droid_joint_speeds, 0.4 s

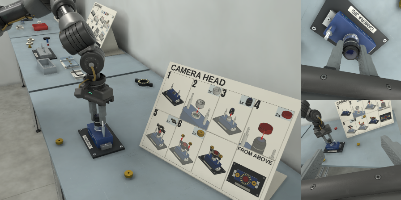R joints 55 75 -14 117 -57 20 -83, 513 -339 1173, 59 75 -30, 77 -64 -6, 110. L joints 114 5 -128 82 -58 29 -131, 590 106 907, 0 0 -100, -89 46 0, 29. Torso joints 654. Camera 889 -715 1414, -13 88 -45, 99 15 0

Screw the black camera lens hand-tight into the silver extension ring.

[0.00, 0.00, 0.00, 0.00, 0.00, 0.00, 0.00, 0.00, -0.08, 0.03, 0.17, -0.06, -0.19, -0.07, 0.80, 0.60, 0.000]
